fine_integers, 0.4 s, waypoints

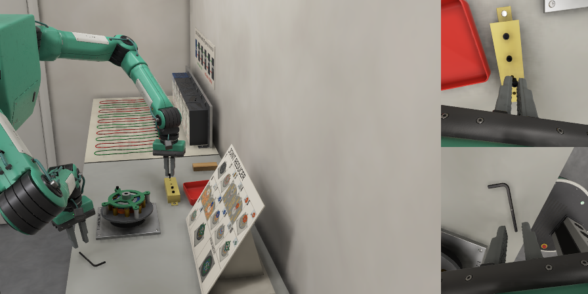R 292 -158 63, 10 9 -99, -78 -61 -13, 22. L 535 262 82, -1 0 -100, -99 16 1, 8. Base. Camera 609 -1414 843, 6 93 -37, 100 -6 1
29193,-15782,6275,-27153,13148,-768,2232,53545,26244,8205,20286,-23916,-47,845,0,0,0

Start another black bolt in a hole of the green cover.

29186,-15847,6238,-27180,13096,-774,2232,51989,22345,10747,27792,-14642,-108,0,-4,5,3
